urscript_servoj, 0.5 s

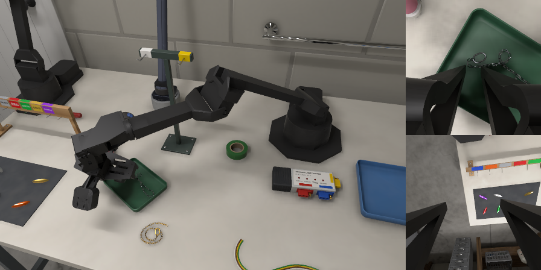R joints 0 -19 91 -1 109 3, 300 -471 322, -1 -1 -100, 6 100 -2, 66. L joints 52 59 35 17 99 53, 350 8 18, -36 0 -93, -1 100 0, 19. Camera 757 384 626, -69 -24 -68, -28 96 -5
servoj([0.0077, -0.3361, 1.5850, -0.0154, 1.9026, 0.0592]) # right
rq_move(0) # right
servoj([0.9052, 1.0344, 0.6087, 0.2889, 1.7236, 0.9247]) # left
rq_move(183) # left

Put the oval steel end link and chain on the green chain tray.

servoj([0.8953, 1.0269, 0.5188, 0.2920, 1.8465, 0.9433]) # left
rq_move(124) # left
